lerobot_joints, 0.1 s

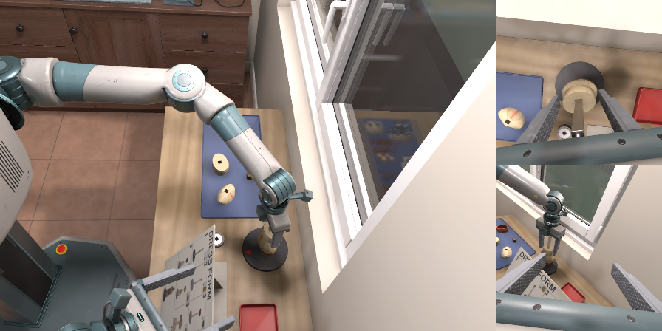R joints 42 39 -12 132 -120 82 4, 629 -191 400, 71 55 -43, 67 -72 18, 128. L joints 93 11 -113 57 -79 71 67, 774 97 137, 6 3 -100, 38 -92 0, 76. Torso joints 723. Base. Camera 666 -423 1189, 2 58 -81, 99 9 8
{"right_j1.pos": 41.6, "right_j2.pos": 38.6, "right_j3.pos": -11.9, "right_j4.pos": 131.6, "right_j5.pos": -120.2, "right_j6.pos": 81.5, "right_j7.pos": 3.9, "right_grip.pos": 100, "left_j1.pos": 93.1, "left_j2.pos": 11.0, "left_j3.pos": -112.9, "left_j4.pos": 57.3, "left_j5.pos": -78.7, "left_j6.pos": 71.4, "left_j7.pos": 66.9, "left_grip.pos": 59, "t1.pos": 723.0, "forward.pos": 0.0, "left.pos": 0.0, "turn_left.pos": 0.0}

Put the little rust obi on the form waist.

{"right_j1.pos": 41.6, "right_j2.pos": 38.7, "right_j3.pos": -11.9, "right_j4.pos": 131.6, "right_j5.pos": -120.2, "right_j6.pos": 81.5, "right_j7.pos": 3.9, "right_grip.pos": 100, "left_j1.pos": 94.4, "left_j2.pos": 11.4, "left_j3.pos": -113.1, "left_j4.pos": 58.4, "left_j5.pos": -77.9, "left_j6.pos": 72.0, "left_j7.pos": 67.3, "left_grip.pos": 59, "t1.pos": 723.3, "forward.pos": -0.1, "left.pos": 0.1, "turn_left.pos": 0.0}
